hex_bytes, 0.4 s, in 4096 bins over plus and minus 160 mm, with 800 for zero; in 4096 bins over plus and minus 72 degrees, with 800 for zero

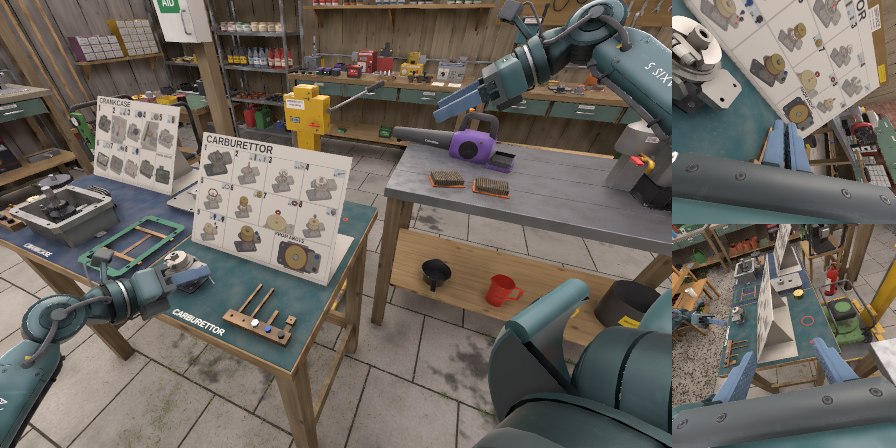R 199 138 529, -77 57 30, 38 2 93, 74. L -268 408 372, 57 35 74, 68 -71 -19, 4. Base. Camera 512, 0 61 79, 100 0 0

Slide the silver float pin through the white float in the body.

800800800800800800546B325296628507CA53AFFF800800800
